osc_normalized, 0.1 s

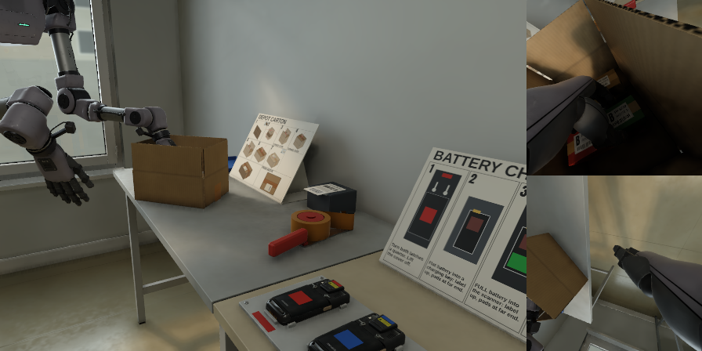R 443 -109 191, -36 92 -14, 13 -10 -99, 30, tips 56 104 74, 30 143 97, 5 154 102, -20 144 97, -44 122 85. L 480 219 72, -17 -13 -98, -98 -4 17, 42, tips 15 -17 124, 23 -74 125, 5 -74 126, -12 -42 56, -28 -40 51. Base. Camera 1283 -845 434, -36 89 -26, 93 38 1

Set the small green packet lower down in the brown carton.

[0.000, 0.000, 0.000, 0.000, 0.000, 0.000, 0.39, 0.000, 0.000, 0.000, 0.000, 0.000, 0.000, 0.000, 0.000, 0.000, 0.000, 0.000, 0.000, 0.000, 0.000, 0.000, -0.001, 0.000, -0.002, 0.000, 0.000, 0.000, 0.12, 0.000, 0.019, 0.000, 0.000, -0.009, 0.000, 0.000, -0.010, 0.000, -0.001, 0.007, 0.000, 0.000, 0.000, 0.000, 0.000, 0.000, 0.000]
